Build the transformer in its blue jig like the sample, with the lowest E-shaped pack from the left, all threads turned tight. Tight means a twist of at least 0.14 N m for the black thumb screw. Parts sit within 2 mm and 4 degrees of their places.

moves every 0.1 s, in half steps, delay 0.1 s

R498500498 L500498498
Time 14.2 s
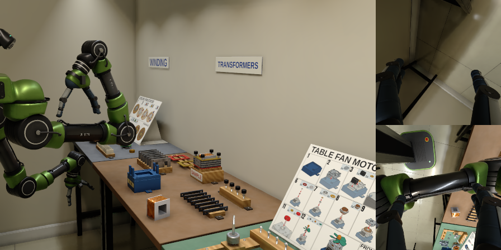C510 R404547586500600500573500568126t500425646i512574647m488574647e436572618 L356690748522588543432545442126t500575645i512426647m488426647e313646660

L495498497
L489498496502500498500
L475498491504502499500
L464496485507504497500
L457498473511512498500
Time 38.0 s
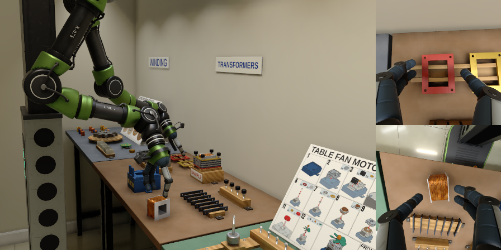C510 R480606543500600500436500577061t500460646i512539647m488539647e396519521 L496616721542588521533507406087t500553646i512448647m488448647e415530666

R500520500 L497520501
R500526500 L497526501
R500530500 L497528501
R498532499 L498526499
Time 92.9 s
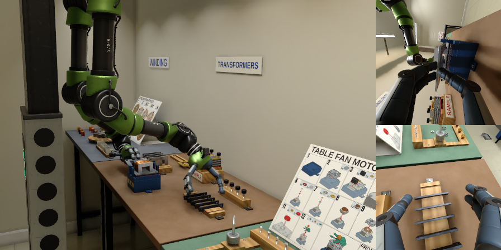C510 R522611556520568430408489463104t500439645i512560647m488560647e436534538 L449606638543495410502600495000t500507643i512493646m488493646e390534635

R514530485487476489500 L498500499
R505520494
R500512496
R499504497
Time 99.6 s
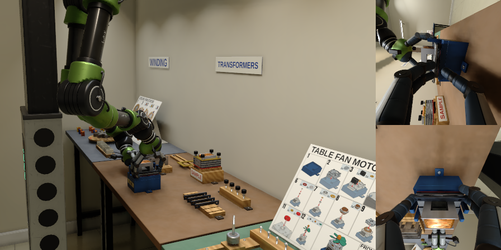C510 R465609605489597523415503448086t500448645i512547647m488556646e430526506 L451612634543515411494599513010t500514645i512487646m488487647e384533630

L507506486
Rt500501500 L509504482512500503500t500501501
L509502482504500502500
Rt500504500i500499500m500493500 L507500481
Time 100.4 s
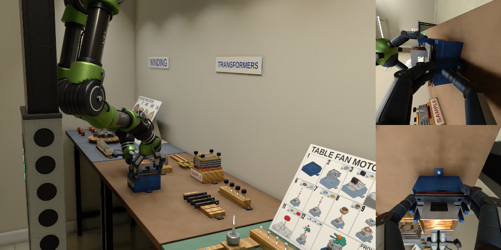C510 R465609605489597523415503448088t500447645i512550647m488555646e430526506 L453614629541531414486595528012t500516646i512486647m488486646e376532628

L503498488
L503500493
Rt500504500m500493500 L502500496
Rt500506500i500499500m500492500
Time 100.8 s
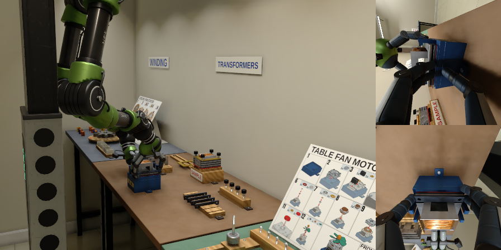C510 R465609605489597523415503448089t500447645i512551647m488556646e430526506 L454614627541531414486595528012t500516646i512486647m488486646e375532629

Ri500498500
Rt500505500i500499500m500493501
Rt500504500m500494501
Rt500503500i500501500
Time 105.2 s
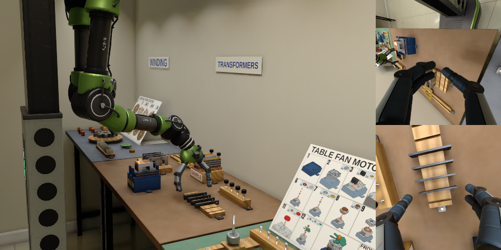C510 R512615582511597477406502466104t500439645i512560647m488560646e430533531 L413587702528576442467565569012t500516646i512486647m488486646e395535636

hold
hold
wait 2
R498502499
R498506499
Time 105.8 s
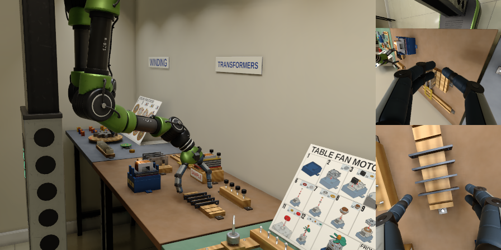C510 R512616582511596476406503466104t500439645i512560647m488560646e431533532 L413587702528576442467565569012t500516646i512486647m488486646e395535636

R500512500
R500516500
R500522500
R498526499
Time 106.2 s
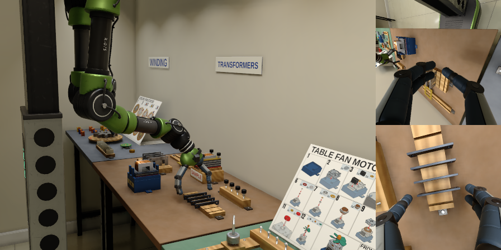C510 R512618582511596476406503466104t500439645i512560647m488560646e432534532 L413587702528576442467565569012t500516646i512486647m488486646e395535636

R498526499
R498524499t500505501i500496500m500494501
R501516498t500506501
R499510497t500506500i500496500m500494500
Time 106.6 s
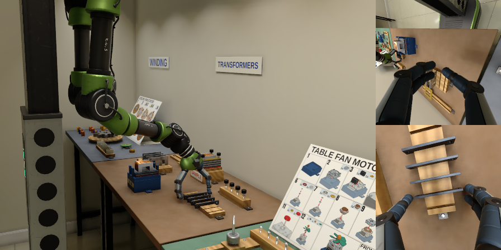C510 R512623582511596476406503466099t500441646i512558647m488558647e433534534 L413587702528576442467565569012t500516646i512486647m488486646e395535636

Rt500504500i500495500m500495500
Ri500497500m500498500
R498500499t500514501i500489501m500490501
Rt500524499i500481500m500483500
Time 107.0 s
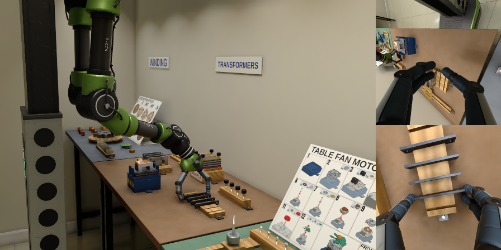C510 R512624582511596476406503466091t500445646i512555647m488552647e433534534 L413587702528576442467565569012t500516646i512486647m488486646e395535636

R498496499
R498490499t500518498m500490499
R498472499t500509500i500482501m500501500
R496454503t500505500i500484501m500505500
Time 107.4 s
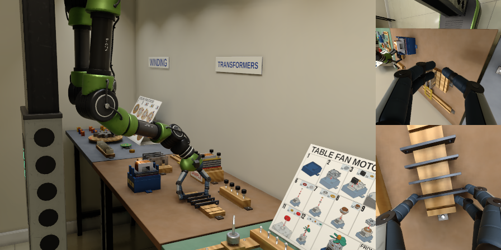C510 R512622582511596476406503466079t500452645i512559646m488538647e433534534 L413587702528576442467565569012t500516646i512486647m488486646e395535636

R483434512t500503500i500486501m500507500
R465422526t500502500i500488501m500506500
R441416545t500502500i500490501m500505500
R420416561t500502500i500491501m500504500
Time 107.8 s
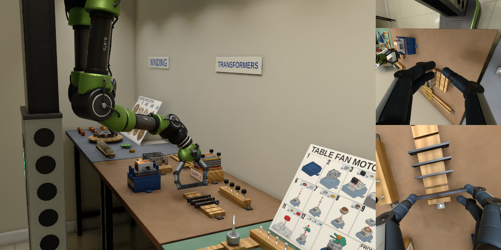C510 R509612585512597476406503466085t500449645i512557646m488544647e431533531 L413587702528576442467565569012t500516646i512486647m488486646e395535636

R402418575t500502501i500492501m500503500
R392422581t500502501i500493501m500503500
R388432586
R384444588t500502500
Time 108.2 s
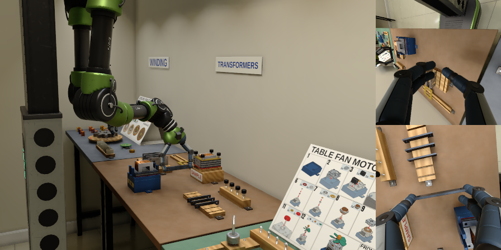C510 R493599597512596476406504466088t500447646i512555646m488548647e434533526 L413587702528576442467565569012t500516646i512486647m488486646e395535636

R380464593t500503500
R376482596t500504500i500493500m500499500
R374502597t500505500
R378518592
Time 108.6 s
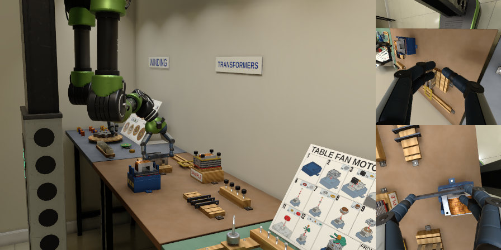C510 R473593612512596476406504466088t500446645i512555646m488549647e442534532 L413587702528576442467565569012t500516646i512486647m488486646e395535636

R395532580t500504500i500494501
R417540562t500503500m500501500
R446542538i500494501
R469538518t500502500
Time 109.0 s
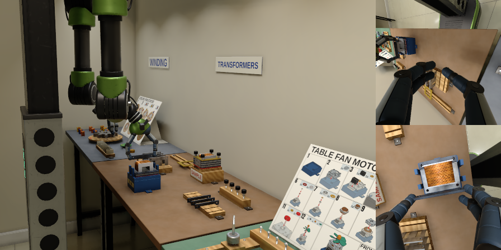C510 R457598625512596476406503466088t500447645i512555646m488548647e443535546 L413587702528576442467565569012t500516646i512486647m488486646e395535636

R487530505i500495500
R496518500m500501500
hold
hold
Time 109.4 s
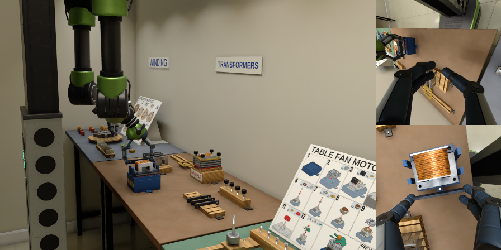C510 R454603627511596476406503466089t500446645i512555646m488549647e442535550 L413587702528576442467565569012t500516646i512486647m488486646e395535636

R499500497
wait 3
R502502496
R502506496
R503514493
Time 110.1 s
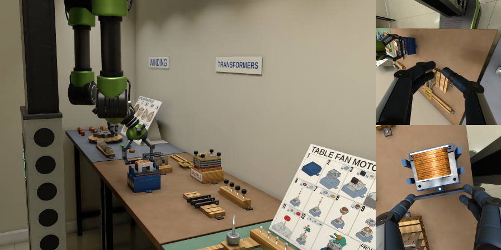C510 R454603627511597476406503466089t500446645i512555646m488549647e442535550 L413587702528576442467565569012t500516646i512486647m488486646e395535636

R503518493
R505518489
R505516489
R505510489
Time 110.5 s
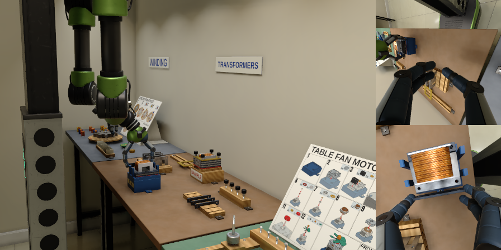C510 R455606626511596476406503466089t500446645i512555646m488549647e442535550 L413587702528576442467565569012t500516646i512486647m488486646e395535636

R503506488
R503502488
R503500488
R503500488
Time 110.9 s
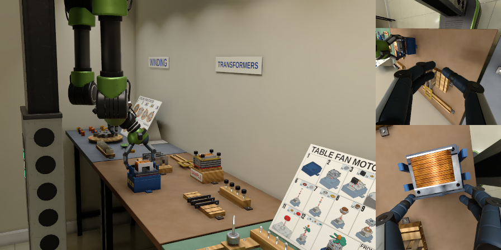C510 R456608625511597476406503466089t500446645i512555646m488549647e442535548 L413587702528576442467565569012t500516646i512486647m488486646e395535636

R503502488
R503504490
R503504490
hold
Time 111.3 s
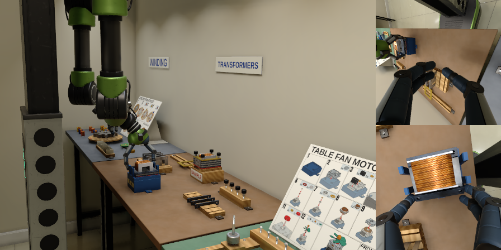C510 R456608623511597476406503466089t500446645i512555646m488549647e443535547 L413587702528576442467565569012t500516646i512486647m488486646e395535636

hold
R502500496
hold
hold
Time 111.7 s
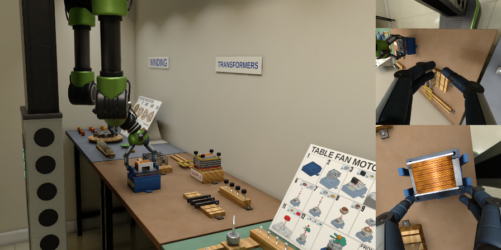C510 R457608623511597476406503466089t500446645i512555646m488549647e443535546 L413587702528576442467565569012t500516646i512486647m488486646e395535636

hold
hold
Rt500501500i500498500
R499498497t500499500i500499500 L501498498
Rt500498500i500501500m500502500
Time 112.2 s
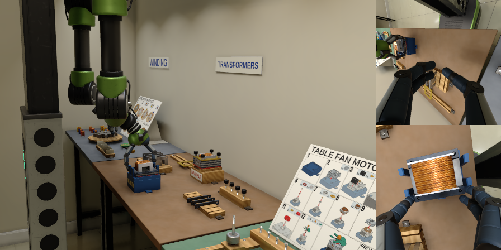C510 R457608623511597476406503466089t500446645i512556646m488549647e443535546 L413587702528576442467565569012t500516646i512486647m488486646e395535636

Rt500497500i500503500m500503500
R498496499t500496500i500504500m500505500
R498494499t500493500i500506500m500509500
R496484503t500493500i500502500
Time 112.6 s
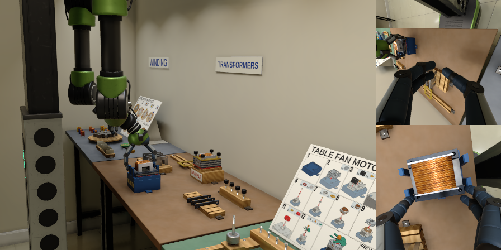C510 R457608623511597476406503466096t500443645i512559646m488553647e443535546 L413587702528576442467565569012t500516646i512486647m488486646e395535637

R494474508502502501500t500496500
R493458514504504502500t500499500
R492450521509508504500t500501501i500499501
R495448524522520510500
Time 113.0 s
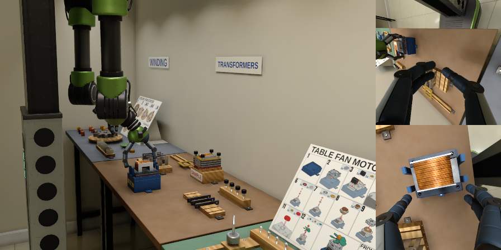C510 R456604624511597477406503467105t500438645i512560646m488559647e443535547 L413587702528576442467565569012t500516646i512486647m488486646e395535637

R501454525536534517500t500505500i500494500m500497499
R509466527551554527500t500511500i500488500m500489500
R514476527562568532500t500511500i500488500m500489500
R516482527564580538500t500511500i500488500m500488500
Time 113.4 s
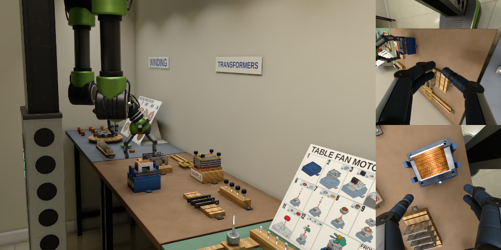C510 R456596630497600498401497488090t500445646i512552646m488553647e443535541 L413587702528576442467565569012t500516646i512486647m488486646e395535637

R516484527563586539500t500511500i500488500m500488500
R515486529559590539500t500511500i500488500m500488500
R515486529554594539500t500511500i500488500m500488500
R514488531549598541500t500512500i500488500m500488500
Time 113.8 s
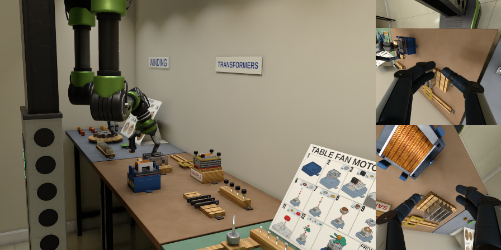C510 R458594635485593534407475526066t500457646i512540647m488540647e442535535 L413587702528576442467565569012t500516646i512486647m488486646e395535637

R513490533544600541500t500512500i500488500m500488500
R511494532540600541500t500512500i500488500m500488500
R511498532536602542500t500513500i500488500m500488500
R511504532533604542500i500492500
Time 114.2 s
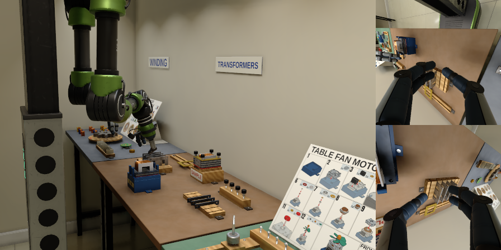C510 R460592641493577564442445559037t500472646i512526647m488526647e441534531 L413587702528576442467565569012t500516646i512486647m488486646e395535637

R510508534530604543500t500510497i500493498m500493498
R510510534527604544500t500504500i500497500m500497500
R508512535525604545500t500508497i500494498m500494498
R508512535523606544500t500517492i500487495m500486495
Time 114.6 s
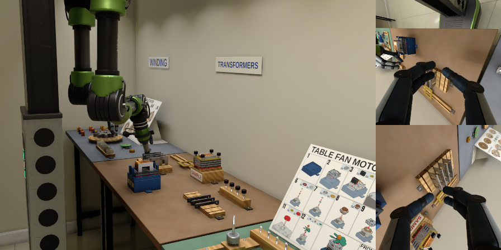C510 R463593649521564574505424565016t500483645i512516646m488517646e442534534 L413587702528576442467565569012t500516646i512486647m488486646e395535637

R508510535520606545500t500502500i500499500m500498500
R510510534517604548500t500506498i500495499m500495499
R509510536516604550500t500490505i500506503m500506503
R511510537515604552500
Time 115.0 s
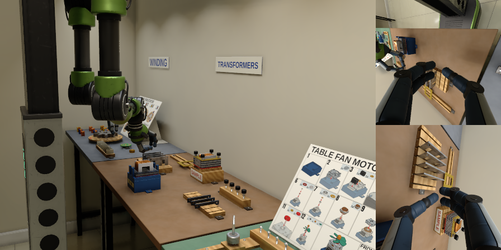C510 R465595654544564563551425541001t500492642i512510644m488510644e443535540 L413587702528576442467565569012t500516646i512486647m488486646e395535637

R511508537512604553500
R512508535511602556500t500497501
R514508536510600558500
R514508536506598561500
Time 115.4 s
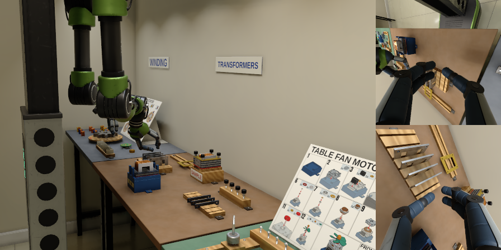C510 R467597660553575539583444494013t500484645i512514646m488514646e444535552 L413587702528576442467565569012t500516646i512486647m488486646e395535637

R516508536504598562500
R516506536502596565500
R517508535499594566500
R517510530497586565500
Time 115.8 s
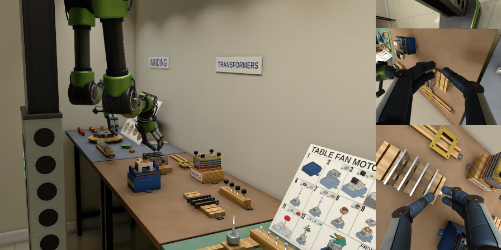C510 R469599666538591514580475445013t500484645i512515646m488514646e447533564 L413587702528576442467565569012t500516646i512486647m488486646e395535637

R516516527496576560500
R513520519497558547500
R507524512498540532500
R502522505498522517500
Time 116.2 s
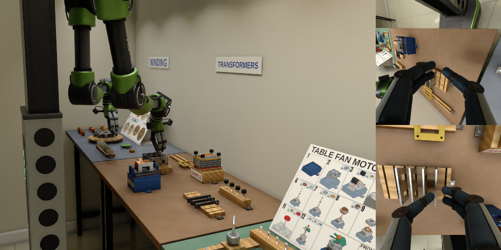C510 R471602671507600501552497414013t500484645i512515646m488515646e452530573 L413587702528576442467565569012t500516646i512486647m488486646e395535636

R500516500
hold
hold
hold
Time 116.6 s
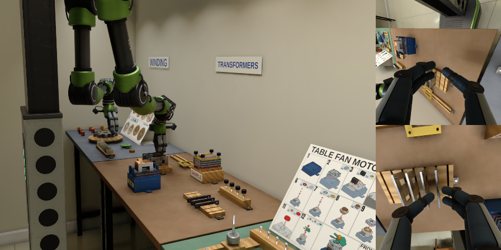C510 R472605671500600499543499410013t500484645i512515646m488515646e453529576 L413587702528576442467565569012t500516646i512486647m488486646e395535636

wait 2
R499502497
R499506497
R499512497
R499518497
